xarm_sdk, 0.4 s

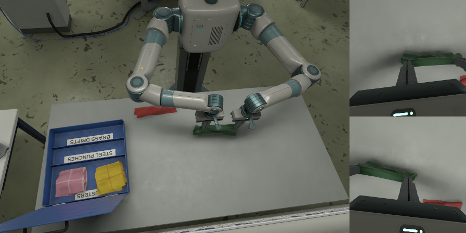R 583 -67 1004, -4 0 -100, 0 -100 0, 2. L 597 108 1005, -4 0 -100, 0 -100 0, 2. Base. Camera 1030 -316 2045, -45 8 -89, 11 99 4
right.set_servo_cartesian([582.9, -67.5, 1003.6, 179.9, 2.4, 0.3])
right.set_gripper_position(13)
left.set_servo_cartesian([597.2, 107.5, 1004.8, 180.0, 2.1, 0.1])
left.set_gripper_position(11)
base.move(0.0, 0.0, 0.0)

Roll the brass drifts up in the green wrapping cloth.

right.set_servo_cartesian([541.7, -65.0, 997.5, 180.1, -1.0, 0.2])
right.set_gripper_position(0)
left.set_servo_cartesian([554.1, 110.0, 998.9, 180.0, -1.5, 0.1])
left.set_gripper_position(0)
base.move(0.0, 0.1, 0.0)
